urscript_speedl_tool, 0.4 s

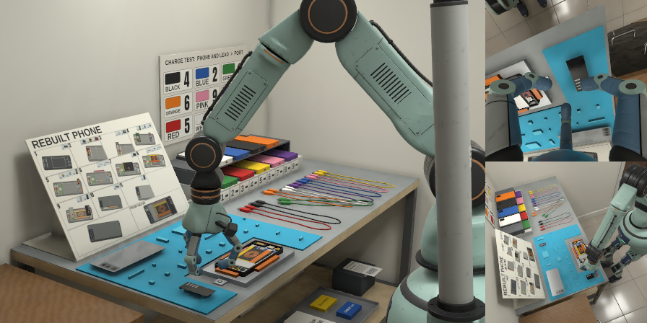R -67 567 1244, 0 100 1, -99 0 -10, 47, tips 0 -32 133, 27 16 133, -27 16 133. Base. Camera 614, 0 26 96, 100 -1 0

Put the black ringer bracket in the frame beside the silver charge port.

speedl(in_tool([0.033, 0.029, -0.001, 0.01, 0.01, 0.36]), a=5)
rq_move(169)
set_thumb([0.000, 0.000, 0.000])
set_index([0.000, 0.000, 0.000])
set_middle([0.000, 0.000, 0.000])
set_base([0.000, 0.000, 0.000])
